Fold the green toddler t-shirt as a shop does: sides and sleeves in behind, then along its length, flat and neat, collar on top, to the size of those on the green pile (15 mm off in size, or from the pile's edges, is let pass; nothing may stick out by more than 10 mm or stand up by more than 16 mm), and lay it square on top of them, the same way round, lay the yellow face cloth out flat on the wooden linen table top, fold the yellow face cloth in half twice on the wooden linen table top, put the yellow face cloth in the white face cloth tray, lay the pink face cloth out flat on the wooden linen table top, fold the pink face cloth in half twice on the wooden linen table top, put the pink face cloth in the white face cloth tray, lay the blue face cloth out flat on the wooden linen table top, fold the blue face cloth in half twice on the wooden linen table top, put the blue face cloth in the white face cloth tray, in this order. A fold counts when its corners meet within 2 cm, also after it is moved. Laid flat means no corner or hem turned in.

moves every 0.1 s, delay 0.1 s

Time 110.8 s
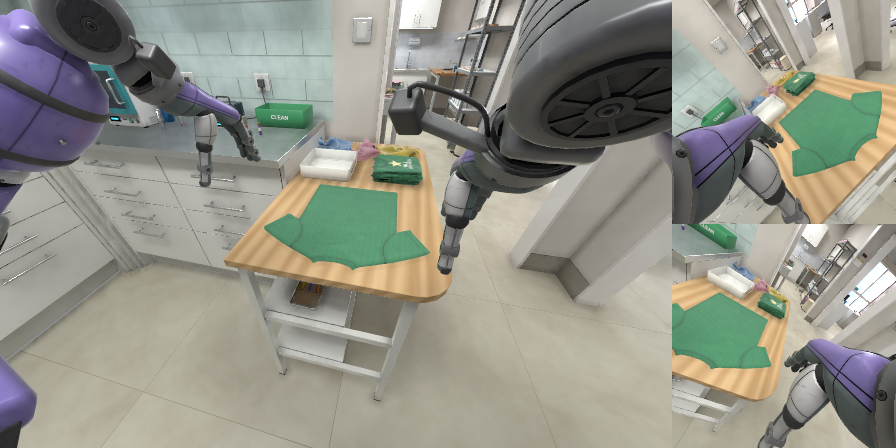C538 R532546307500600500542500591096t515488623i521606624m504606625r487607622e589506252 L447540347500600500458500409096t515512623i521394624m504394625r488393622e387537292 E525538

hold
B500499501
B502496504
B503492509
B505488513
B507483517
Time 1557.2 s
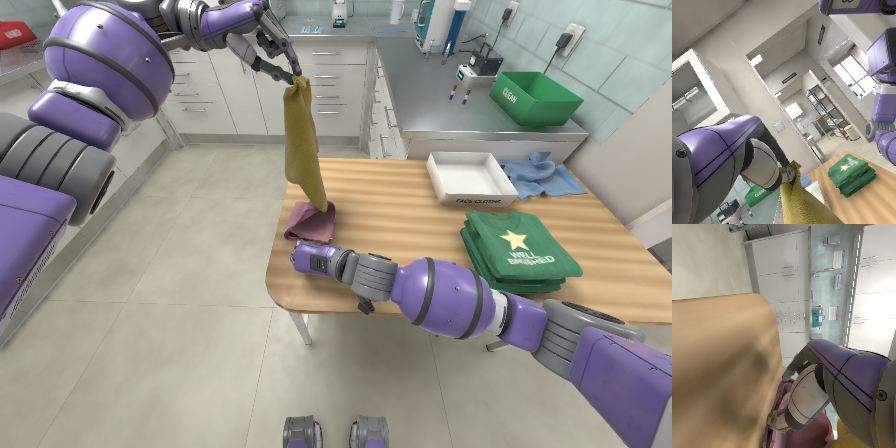C551 R478619325486564576401490491032t515514625i516579626m506543574r490540566e578584266 L475533359569572494428570507000t518459623i516443625m506455563r489457556e416537298 E500552

L507501494
L508501493
L510501493500500501500
L510503492
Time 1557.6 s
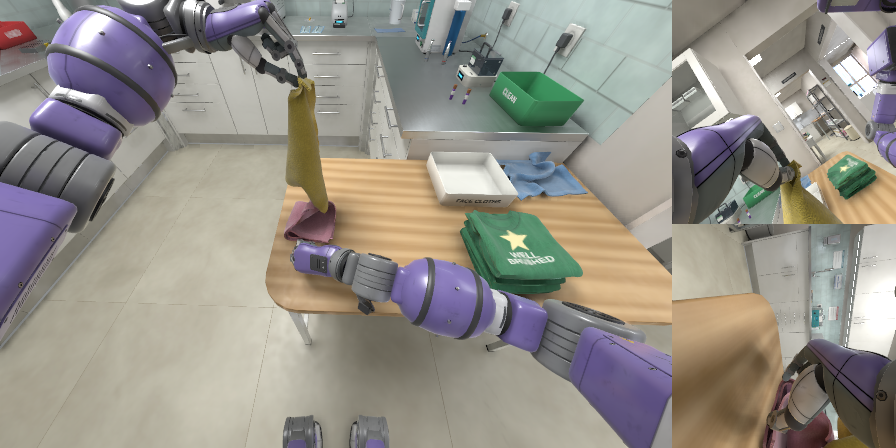C551 R478619325486564576401490491032t515514625i516579626m506543574r490540566e578584266 L478533356569572494428569507000t518459623i516443625m506455563r489457556e415540297 E500552

L511503491
L511503491
L512504491
L512504490499500500500
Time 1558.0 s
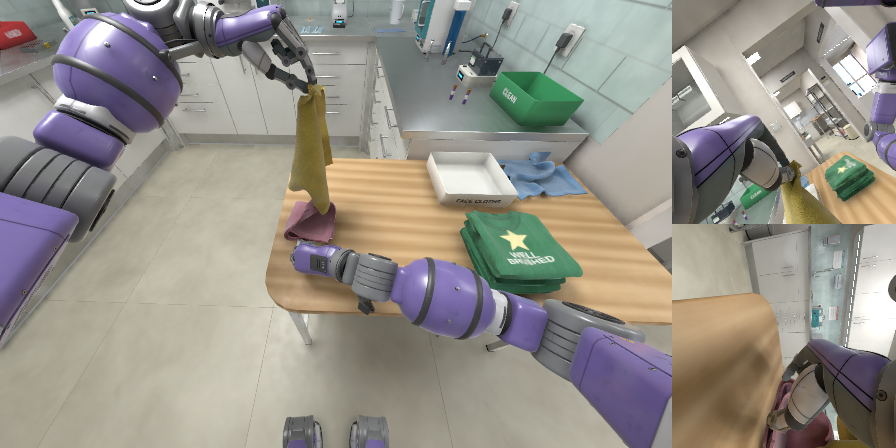C551 R478619325486564576401490491032t515514625i516579626m506543574r490540566e578584266 L483534353568573494428569507000t518459623i516443625m506455563r489457556e414543296 E500552

L512505489
L512504490500501501500e496504497
L512505490e496503497
L512505490
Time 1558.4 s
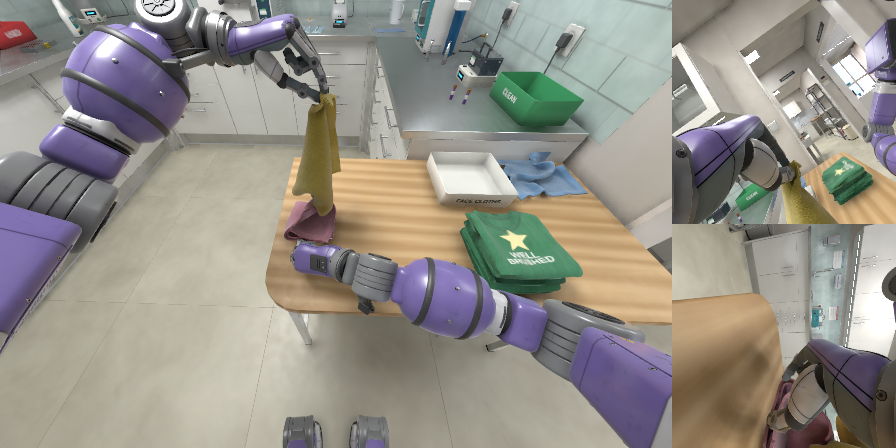C551 R478619324486564576401490491032t515514625i516579626m506543574r490540566e578584266 L488536348568573493427568507000t518459623i516443625m506455563r489457556e412545294 E500552

L511506490
L511507490
L511506490
L510507491
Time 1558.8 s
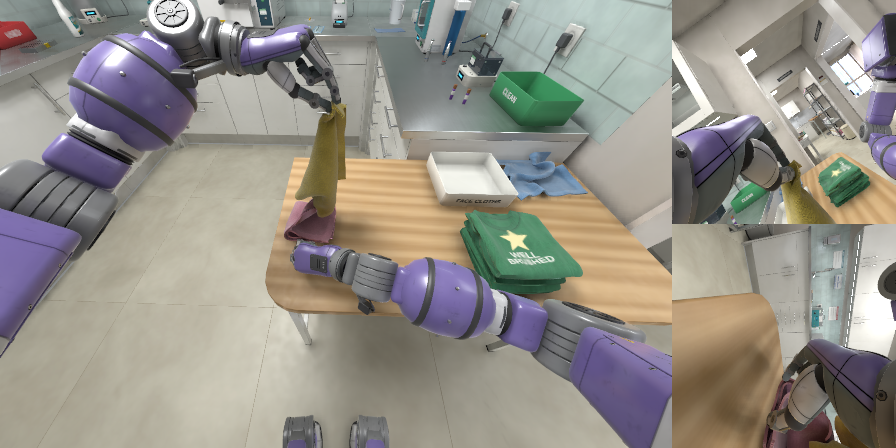C551 R478619325486564576401490491032t515514625i516579626m506543574r490540566e578584266 L492539345568573493427568507000t518459623i516443625m506455563r489457556e411548293 E500552

L509507491500500501500
L508507492
L508506493
L507505494
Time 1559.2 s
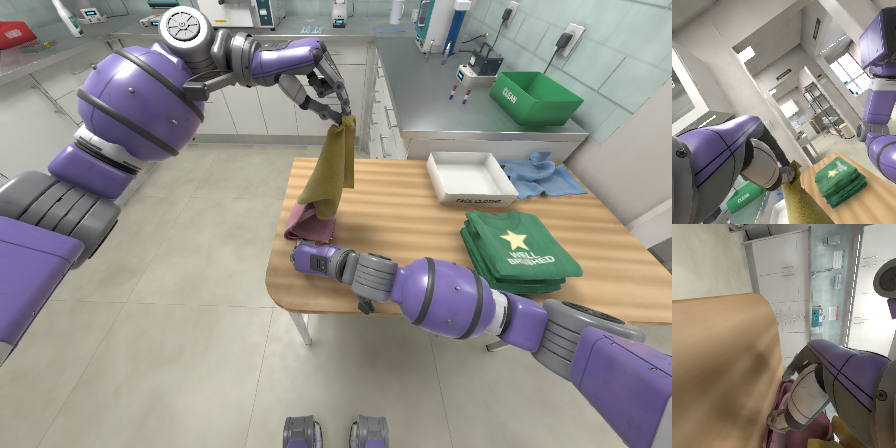C551 R478619325486564576401490491032t515514625i516579626m506543574r490540566e578584266 L496542341567574493426567507000t518459623i516443625m506455563r489457556e411551292 E500552

L506504494500500500500
L504504495
L503503497
hold
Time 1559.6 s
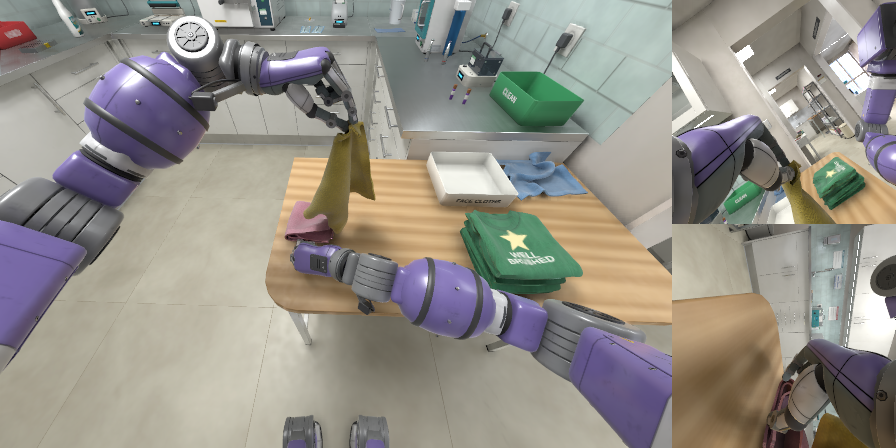C551 R478619325486564576401490491032t515514625i516579626m506543574r490540566e578584266 L498543339567574493426567507000t518459623i516443625m506455563r489457556e411552291 E500552

hold
hold
hold
hold
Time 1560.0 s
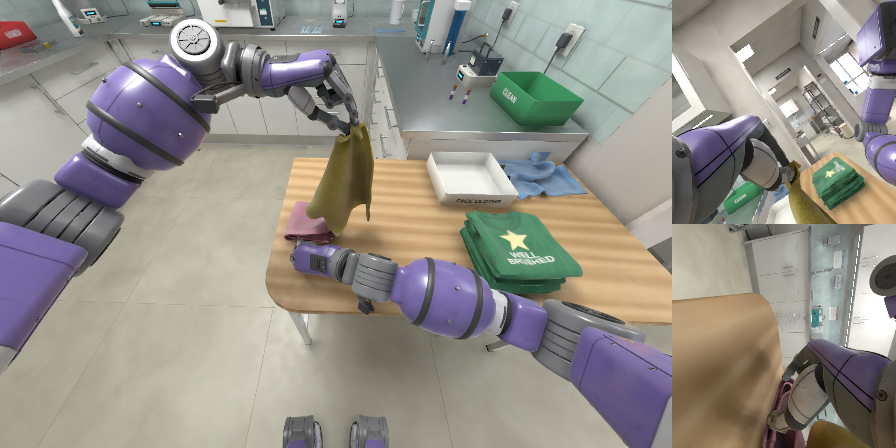C551 R478619325486564576401490491032t515514625i516579626m506543574r490540566e578584266 L499544338567574493426567507000t518459623i516443625m506455563r489457556e411552291 E500552

hold
hold
hold
hold
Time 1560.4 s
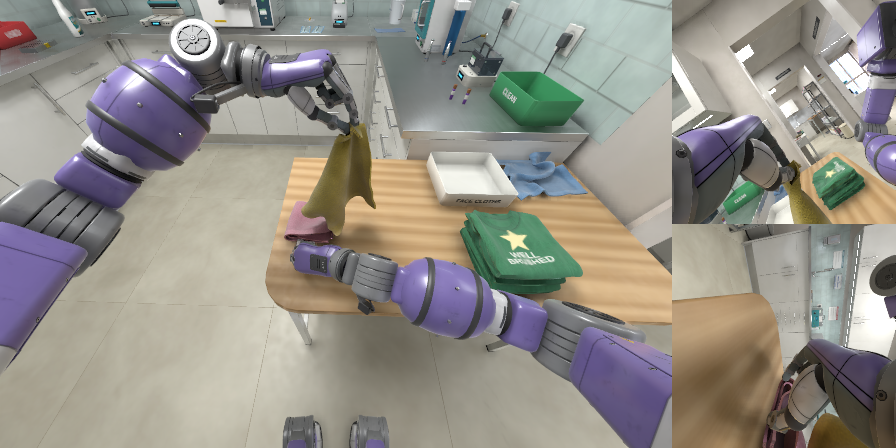C551 R478619325486564576401490491032t515514625i516579626m506543574r490540566e578584266 L499544338567574493426567507000t518459623i516443625m506455563r489457556e411552291 E500552

hold
hold
hold
hold
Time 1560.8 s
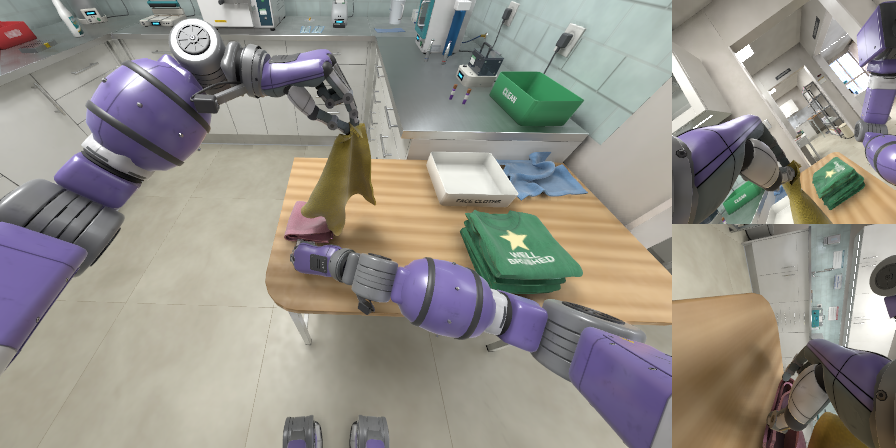C551 R478619325486564576401490491032t515514625i516579626m506543574r490540566e578584266 L499544338567574493426567507000t518459623i516443625m506455563r489457556e411552291 E500552

hold
hold
hold
hold
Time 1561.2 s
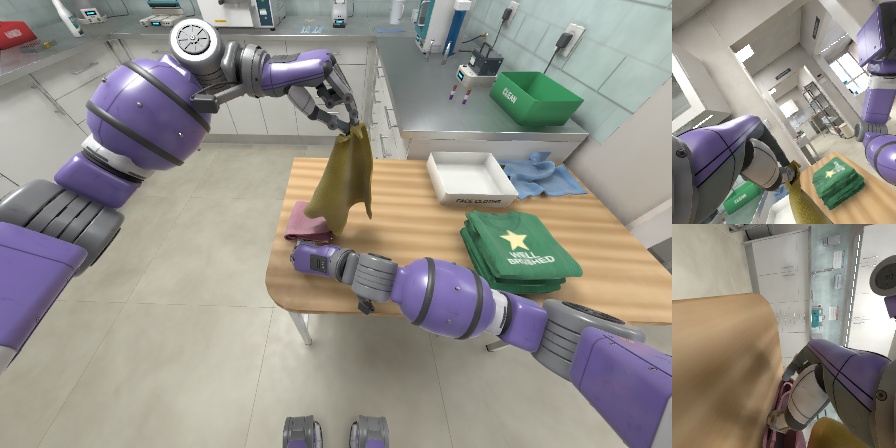C551 R478619325486564576401490491032t515514625i516579626m506543574r490540566e578584266 L499544338567574493426567507000t518459623i516443625m506455563r489457556e411552291 E500552

hold
hold
hold
hold
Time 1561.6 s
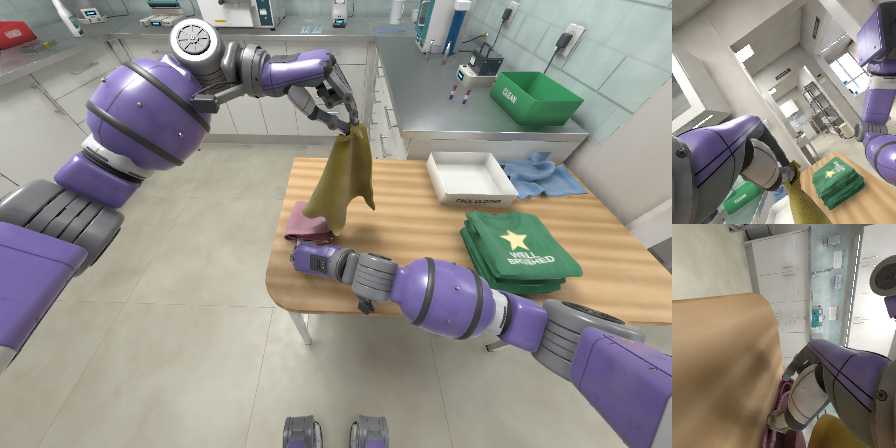C551 R478619325486564576401490491032t515514625i516579626m506543574r490540566e578584266 L499544338567574493426567507000t518459623i516443625m506455563r489457556e411552291 E500552

hold
hold
hold
hold
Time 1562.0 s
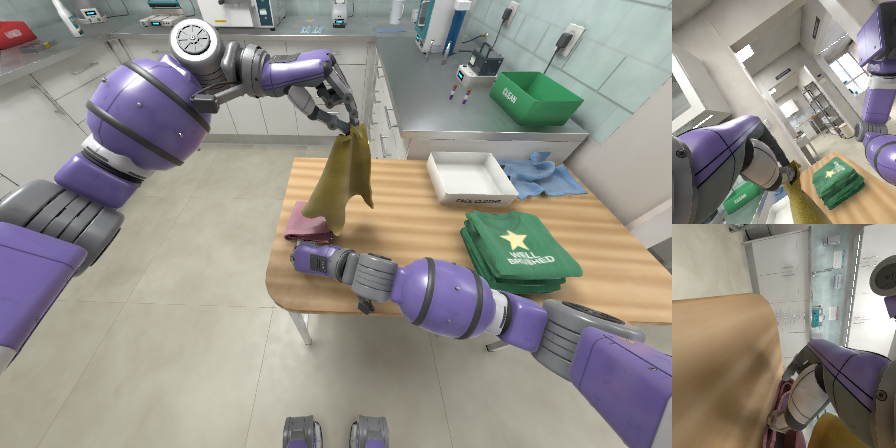C551 R478619325486564576401490491032t515514625i516579626m506543574r490540566e578584266 L499544338567574493426567507000t518459623i516443625m506455563r489457556e411552291 E500552

hold
hold
hold
hold
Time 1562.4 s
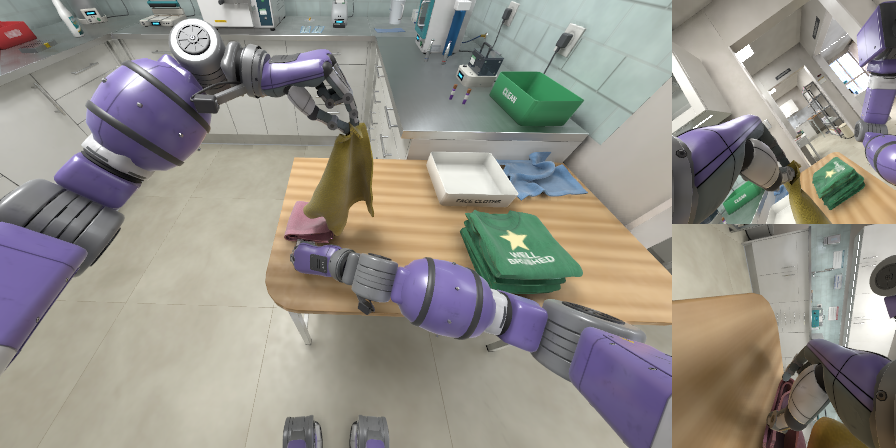C551 R478619325486564576401490491032t515514625i516579626m506543574r490540566e578584266 L499544339567574493426567507000t518459623i516443625m506455563r489457556e411552291 E500552

hold
hold
hold
hold
